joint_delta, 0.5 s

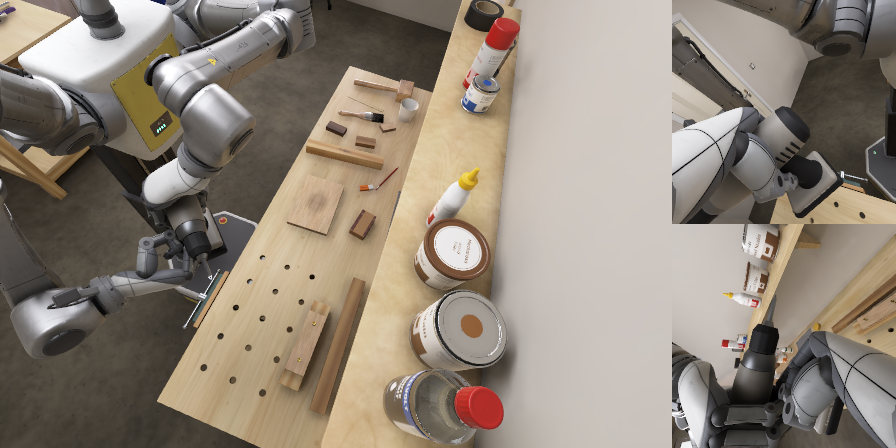R joints 142 52 139 134 63 96 123, 423 -320 529, -11 98 15, 85 17 -51, 0, tips 23 48 87, 18 54 135, 6 47 80, -11 43 71. L joints 114 10 -63 79 134 -71 -44, 396 -291 523, 0 0 -100, 74 67 0, 25, tips 14 -24 133, 28 -65 135, 6 -66 136, -12 -57 130. Torso joints 941. Camera 721 -499 1054, -8 49 -87, 93 34 10

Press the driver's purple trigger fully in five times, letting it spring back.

R485510520457505506527500t500501501i501496499m500500500r500500500 L503498503490497497495485t504461485i494520491m499513494r500501499
